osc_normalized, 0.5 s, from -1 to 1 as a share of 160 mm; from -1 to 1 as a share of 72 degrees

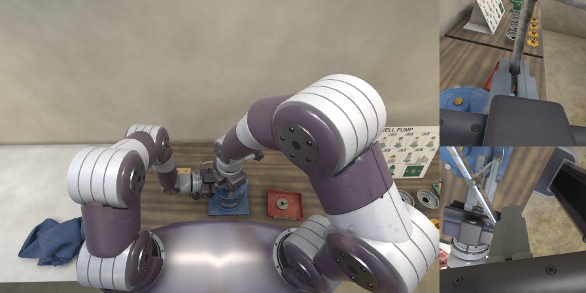R 279 -32 424, 0 0 -100, -84 -55 0, 0. L 329 -54 330, 9 -98 -18, -100 -9 -1, 10. Base. Camera 11 -1 1060, 55 -1 -84, -1 -100 0

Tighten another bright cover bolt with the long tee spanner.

[0.228, -0.130, 0.214, 0.000, 0.000, 0.001, 0.06, -0.004, -0.001, 0.001, 0.000, 0.000, 0.000, 0.82, 0.000, 0.000, 0.000]
